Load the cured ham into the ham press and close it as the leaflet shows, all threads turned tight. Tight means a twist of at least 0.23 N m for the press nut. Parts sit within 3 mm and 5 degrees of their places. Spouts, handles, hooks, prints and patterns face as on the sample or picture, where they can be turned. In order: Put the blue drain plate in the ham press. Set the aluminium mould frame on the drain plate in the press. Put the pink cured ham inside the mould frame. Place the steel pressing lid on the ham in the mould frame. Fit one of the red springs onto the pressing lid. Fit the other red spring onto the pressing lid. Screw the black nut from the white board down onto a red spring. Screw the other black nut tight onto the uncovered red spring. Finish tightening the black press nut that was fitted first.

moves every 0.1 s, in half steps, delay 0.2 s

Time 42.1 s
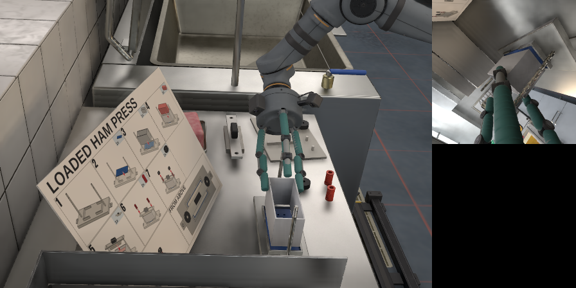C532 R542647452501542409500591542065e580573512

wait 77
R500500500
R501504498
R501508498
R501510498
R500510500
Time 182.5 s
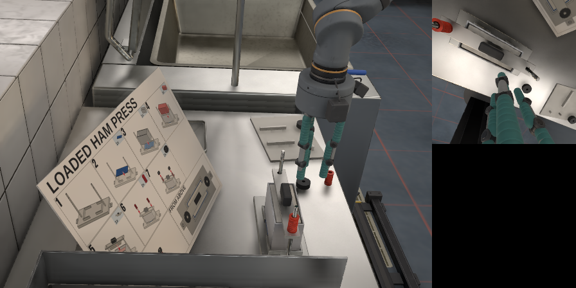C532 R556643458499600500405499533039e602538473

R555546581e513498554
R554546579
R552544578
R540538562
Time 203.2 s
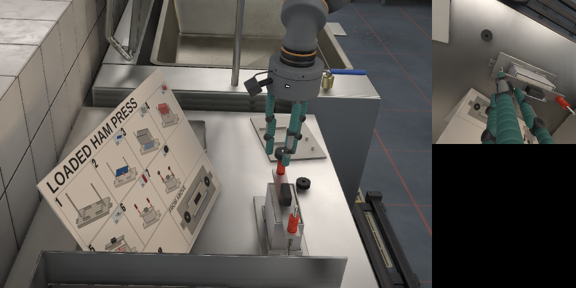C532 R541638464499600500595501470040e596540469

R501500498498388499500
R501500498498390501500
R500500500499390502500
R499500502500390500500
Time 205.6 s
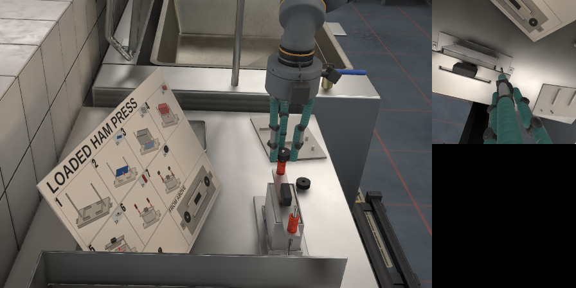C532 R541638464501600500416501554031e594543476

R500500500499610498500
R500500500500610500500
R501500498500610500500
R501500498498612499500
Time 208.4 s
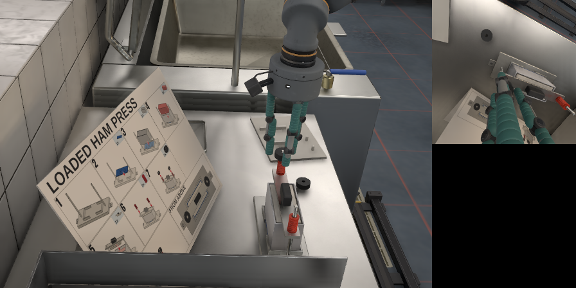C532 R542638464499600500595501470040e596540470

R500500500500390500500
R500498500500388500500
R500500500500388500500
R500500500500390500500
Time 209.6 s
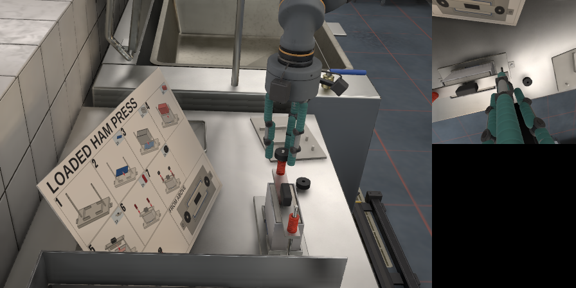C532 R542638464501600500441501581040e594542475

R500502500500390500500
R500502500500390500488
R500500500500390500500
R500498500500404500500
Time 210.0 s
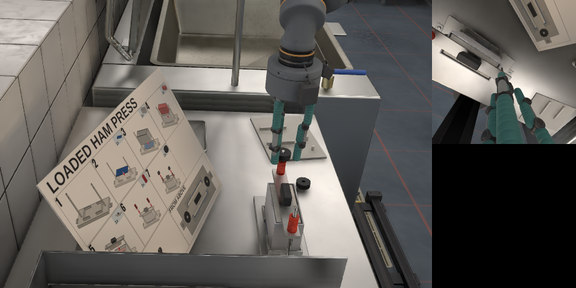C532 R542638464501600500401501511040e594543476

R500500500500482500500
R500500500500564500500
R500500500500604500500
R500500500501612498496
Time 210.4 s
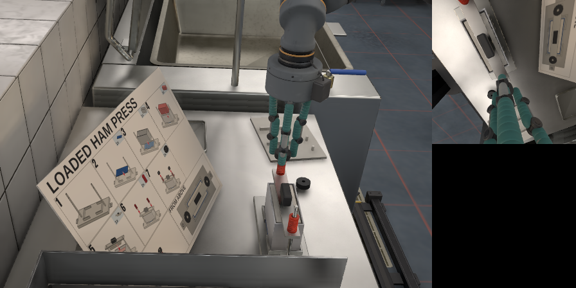C532 R542638464501600500403501474031e594543477

R502500501501612498500
R502500501500610500500
R502500501500610500500
R502500501501612498500
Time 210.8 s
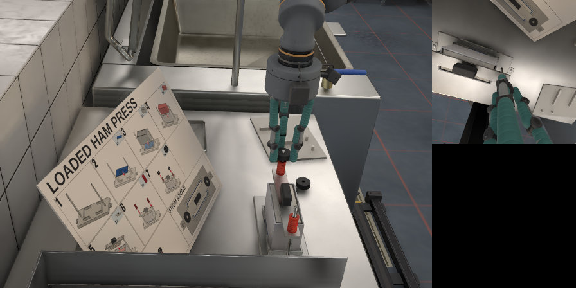C532 R541638464501600500416501554031e594543476

R500500500499612498500
R500500500498610499500
R501500498500610500500e502498501
R501500498501612498500
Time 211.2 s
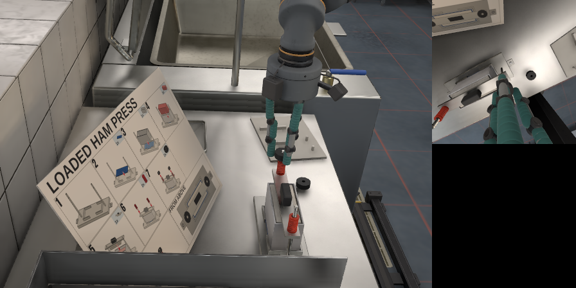C532 R541638464501600499484501599031e594542475

R501500498498612499500
R501500498498610499500
R499500498498610499500
R499500498500610500500
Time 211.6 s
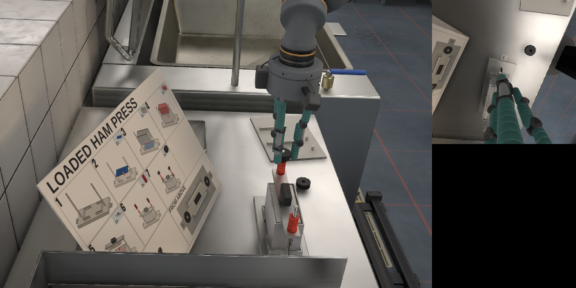C532 R542638464500600499562501578031e595541474

R499500498500610500500
R498500499498610499500
R498500499498612499500
R498500499500612500500
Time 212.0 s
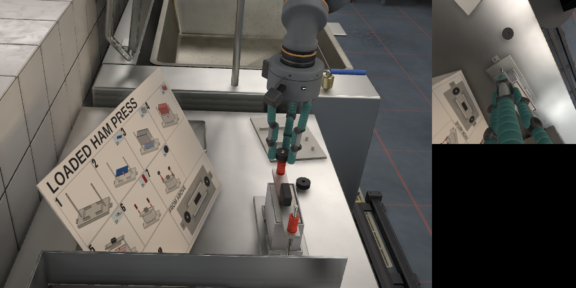C532 R542638464499600500600501507031e595540472

R496500499500610500500
R496500499500610500500
R496502499500610500500
R498502501500604500500
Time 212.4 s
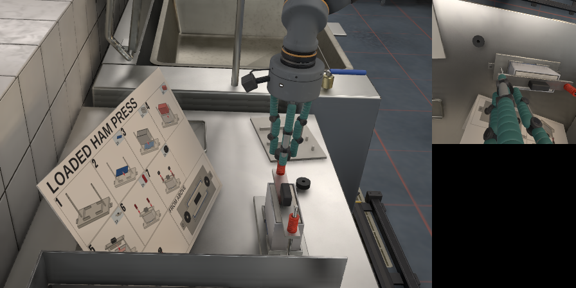C532 R542639464499600500572501431031e595540469

R498500501500564500500
R498500501500522500500
R498500501500504500500
hold
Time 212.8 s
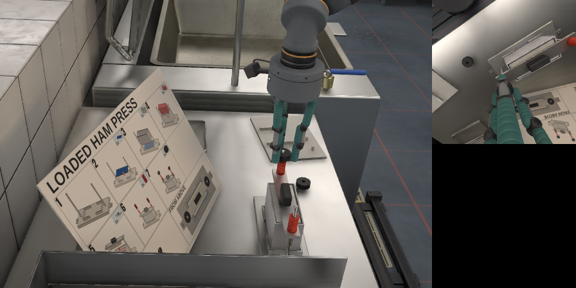C532 R542639464499600501520501402031e596540467

hold
R498500501500452500510
R498500501500406500509
R498500501500388500500
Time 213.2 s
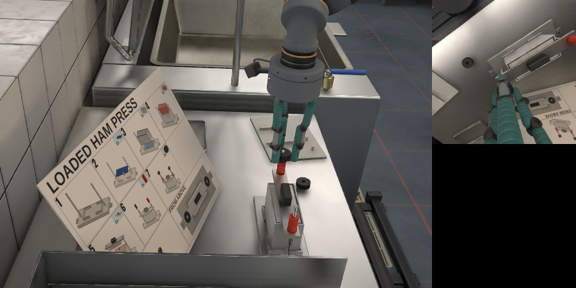C532 R542639464499600501523501403031e596540467

R499502502500388500500
R500500500500390500500
R501500498500390500500
R501500498498390499500
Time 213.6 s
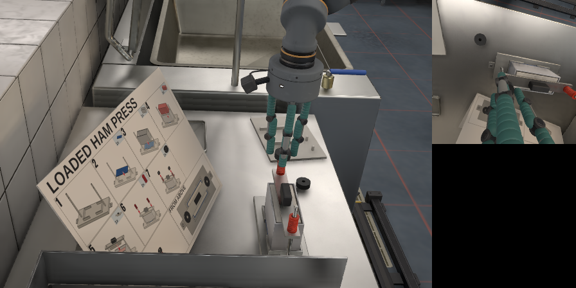C532 R542639464499600501587501451040e595540469

R500500500498390499500
R499500502499388502500
R500500500499388502500
R501500498500390500500
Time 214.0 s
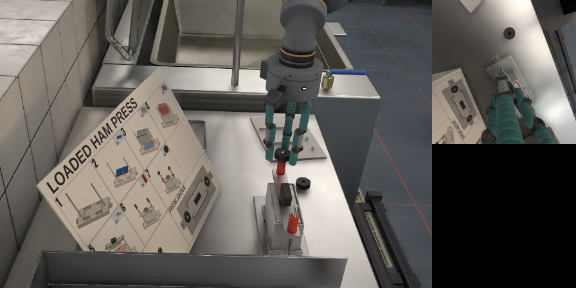C532 R541639464500600499595501532040e595540471

R500500500500390500500
R500500500500390500500
R500500500500390500500
R500500500500390500500
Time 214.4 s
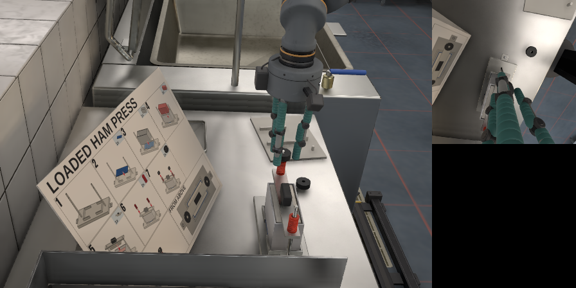C532 R541639464500600499540501592040e595541473

R500500500500390500500
R500500500500388500500
R502500501500388500500
R502500501500390500500
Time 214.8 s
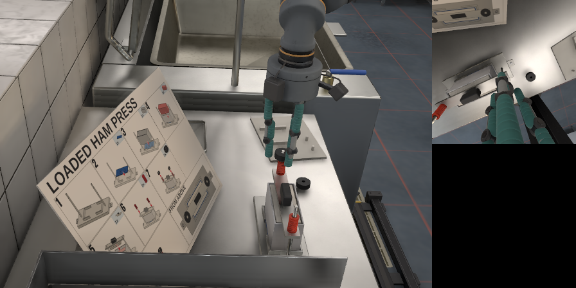C532 R541639464501600500459501591040e594542475

R500500500500390500500
R499502502500390500500
R500502500500390500488
R500500500500390500500
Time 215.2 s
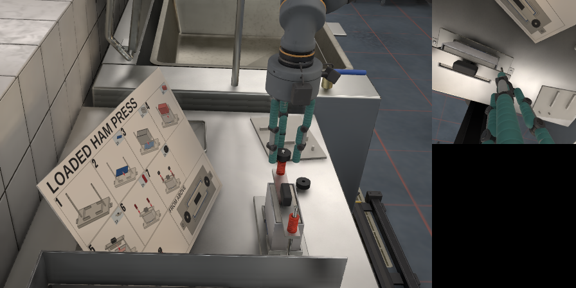C532 R542639464501600500405501531040e594543476

R500498500500404500500
R500500500500482500500
R501500498500564500500
R501500498500604500496
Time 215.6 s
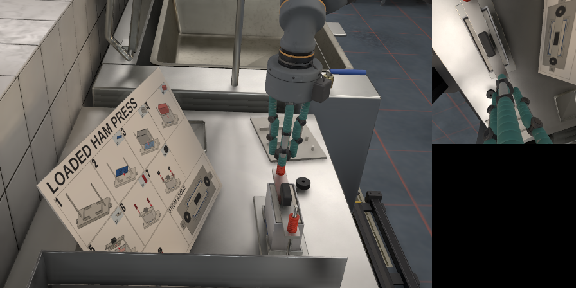C532 R541639464501600501408501462032e594543477

R501500498500612500500
R501500498500610500500
R501500498498610499500
R501500498498612499500
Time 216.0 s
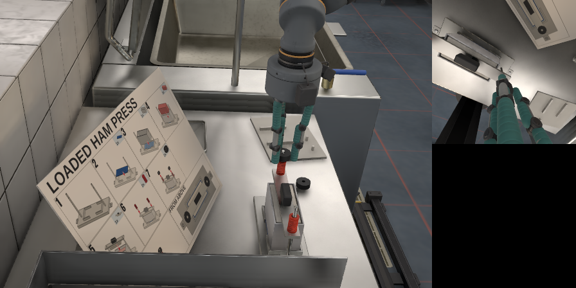C532 R542639464501600500407501536031e594543476

R501500498500612500500e502500501
R499500498500610500500
R499500498498610499500
R498500499498610499500
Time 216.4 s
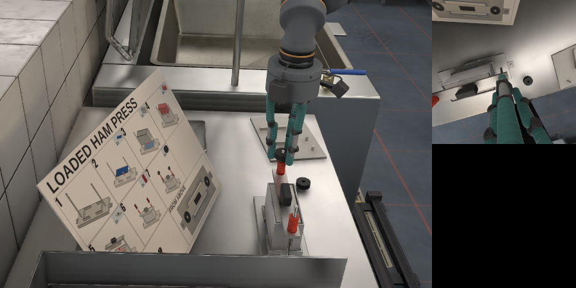C532 R542639464501600500464500593031e594542475

R498500499498610499500
R498500499498612499500
R498500499500612500500
R498500499500610500500
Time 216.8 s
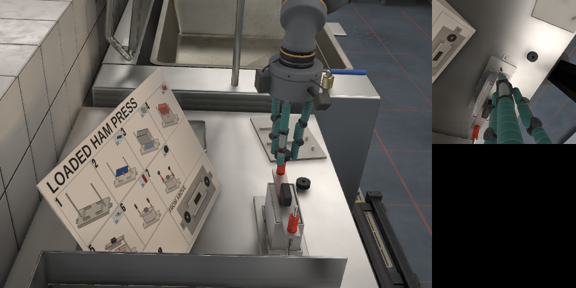C532 R542639464500600499544501590031e594541474

R498500499500610500500
R498500501500610500500
R498500501500612500500
R498500501498612499500
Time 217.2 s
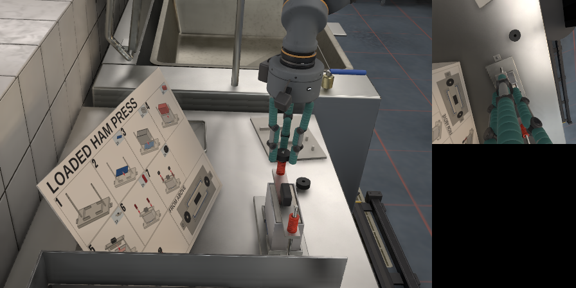C532 R542639464499600500596501527031e595541472

R498500501498610499500
R498500501500610500500
R498500501500612500500
R499500502500612500500
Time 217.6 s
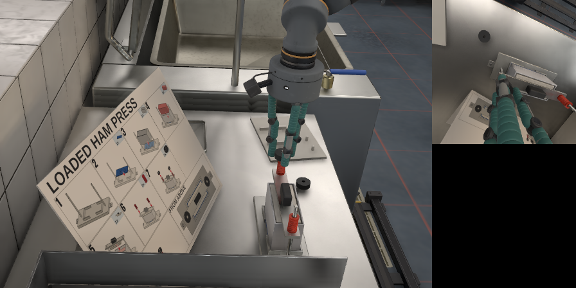C532 R542639464499600500585501447031e595540470

R499500502500602500500
R499500502500564500500
hold
R499500502500504500500
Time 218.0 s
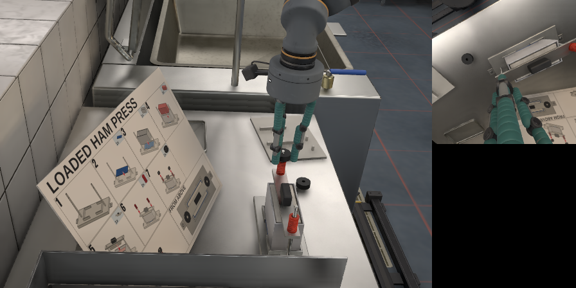C532 R542639464499600501524501403031e596541467

hold
hold
R499500502500452500510
R499500502500406500509
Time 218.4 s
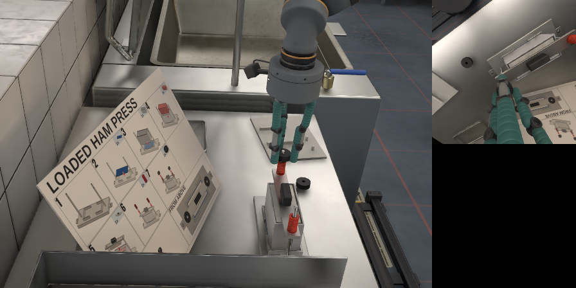C532 R542639464499600501519501402031e596541467

R499500502500388500500
R501500498500388500500
R501500498500388500500
R501500498500388500500
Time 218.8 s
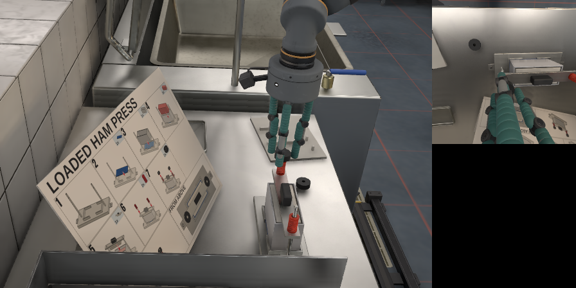C532 R541639464499600500575501434040e595540468

R500500500500390500500
R500500500500390500500
R502500501500390500500
R502500501498390499500
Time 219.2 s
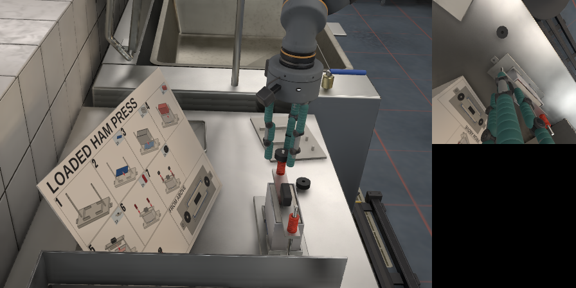C532 R541639464499600500599501511040e595541470

R500500500498390499500
R500500500500388500500
R500500500500388500500
R501500498500390500500
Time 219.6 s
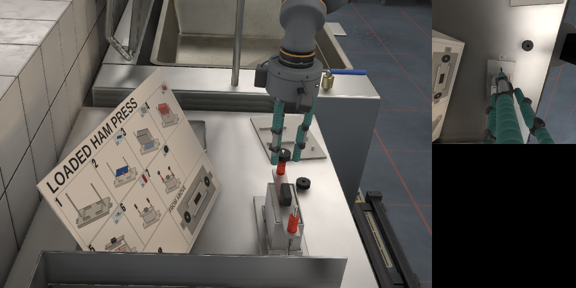C532 R542639464500600499558501581040e595541473

R500500500500390500500
R500500500499390502500
R500500500500390500500
R500500500500390500500
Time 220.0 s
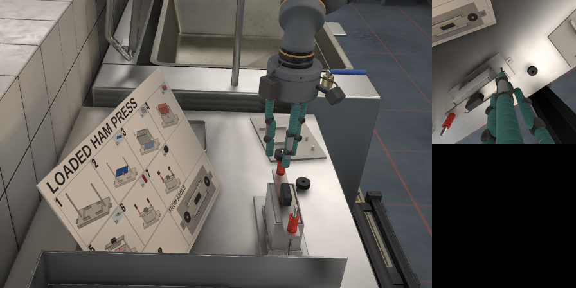C532 R542639464501600500479500598040e594542474

R500500500500388500500
R500500500500388500500
R499500502500390500500
R500500500500390500488
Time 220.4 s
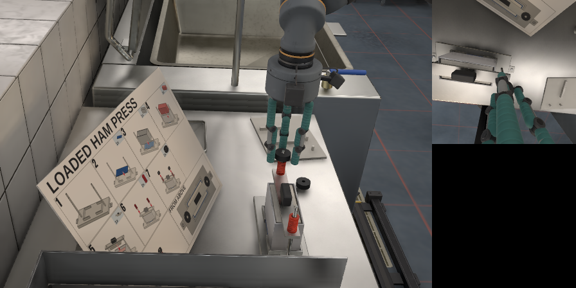C532 R542639464501600500413501550040e594543476

R500500500500390500500
R500500500500404500500
R500500500500482500500
R501500498500566500500
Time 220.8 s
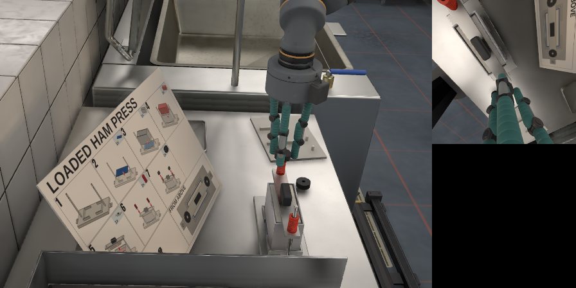C532 R542639464501600501404501471032e594543476

R501500498500604500500
R501500498500610500496
R500500500500610500500
R500500500498612499500e499500504
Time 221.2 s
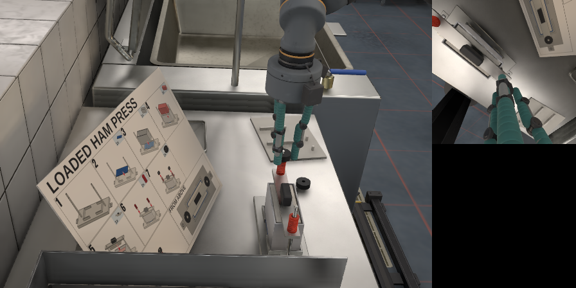C532 R542639464501600501401501515031e594543476

R498500499498612499500
R498500499498610499500
R498500499498610499500
R498500499498612499500
